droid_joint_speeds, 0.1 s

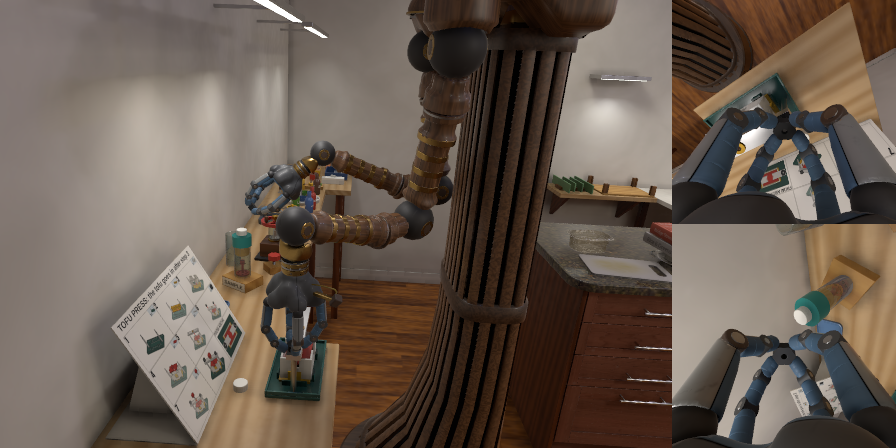R joints -4 -15 -7 127 1 -61 -115, 613 -120 1189, 76 18 -62, -43 86 -28, 28, tips 0 -23 178, 24 0 178, 0 25 178, -24 0 178. L joints -84 17 127 116 -15 -105 -124, 407 432 1042, -1 0 -100, -24 97 0, 27, tips 0 24 177, 23 -4 177, -5 -23 177, -24 5 177. Torso joints 712. Base. Camera 293 1374 1659, 3 -94 -33, -100 -5 4

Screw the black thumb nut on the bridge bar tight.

[0.00, 0.00, 0.00, 0.00, 0.00, 0.00, 0.00, 0.93, 0.000, 0.000, 0.000, 0.000, 0.000, 0.000, 0.000, 0.000, 0.000, 0.000, 0.000, 0.000, -0.24, -0.09, 0.16, 0.00, 0.10, -0.03, -1.09, 0.94, 0.000, 0.000, 0.000, 0.005, 0.009, -0.002, 0.000, 0.000, 0.000, 0.002, -0.017, -0.002, 0.001, 0.000, 0.000, 0.00]
